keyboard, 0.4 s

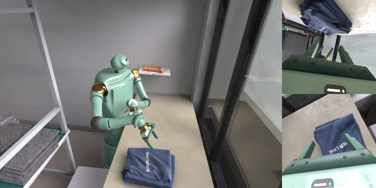R 97 834 865, 55 82 -18, -33 1 -94, 99. L -7 852 1075, 35 48 -81, 92 0 39, 66. Base. Camera 1877, 0 47 88, 100 -1 0

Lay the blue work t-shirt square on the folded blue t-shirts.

B 0 0 10.9
